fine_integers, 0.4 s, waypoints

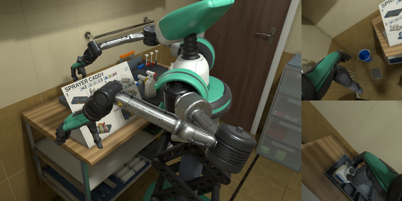R 633 -114 169, -1 1 -100, 99 -14 -1, 18, tips 15 28 124, 25 60 126, 5 61 125, -10 43 56, -22 42 51. L 302 438 282, -1 0 -100, -100 0 1, 96, tips 15 12 123, 21 -106 124, 4 -106 125, -12 -107 122, -28 -104 102. Base. Camera -43 959 797, 21 -83 -52, -96 -27 4
63283,-11387,16925,-23610,-20582,14,1801,1472,2767,12430,2462,5987,12567,543,6150,12504,-1003,4328,5602,-2198,4199,5101,30167,43797,28240,22155,-22216,-89,9600,1511,1202,12308,2107,-10568,12423,402,-10621,12529,-1250,-10690,12154,-2810,-10439,10221,0,0,0

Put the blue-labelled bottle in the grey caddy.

63429,-11277,15651,-23606,-20406,-346,307,1730,4991,11725,2157,4577,12011,532,5194,12105,-1015,4354,5589,-2161,4198,5102,30156,43777,28247,22156,-22217,-90,9600,1511,1202,12308,2107,-10567,12423,402,-10621,12529,-1250,-10690,12154,-2810,-10439,10221,-1,-1,0
